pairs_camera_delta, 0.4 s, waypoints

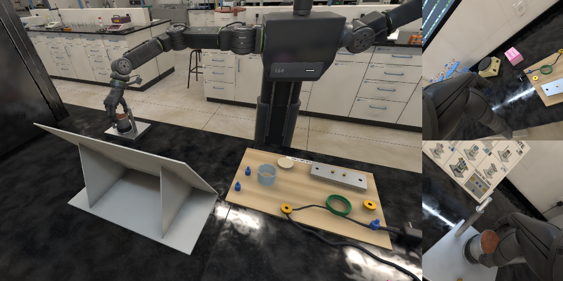R -376 -98 888, 5 80 60, -38 57 -73, 47, tips 13 9 105, 19 68 105, 6 69 105, -9 36 47, -18 35 43. L 585 -169 488, 5 80 60, 10 -60 79, 81, tips 13 10 103, 18 -89 104, 3 -90 105, -11 -90 102, -24 -88 86. Base. Camera 1424, -5 -80 -60

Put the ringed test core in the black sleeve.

R: position x=+0 y=+5 z=+4 rotation rx=+0.0 ry=-0.1 rz=+0.1 grip=-14 thumb thumb_x=+1 thumb_y=+19 thumb_z=-3 index index_x=+0 index_y=-10 index_z=-1 middle middle_x=+0 middle_y=-9 middle_z=-2 ring ring_x=+1 ring_y=-1 ring_z=+0 little little_x=+0 little_y=+0 little_z=+0 | L: position x=+1 y=+0 z=+0 rotation rx=-0.1 ry=+0.0 rz=+0.1 | base forward=+0 left=+0 turn_left=+0.0
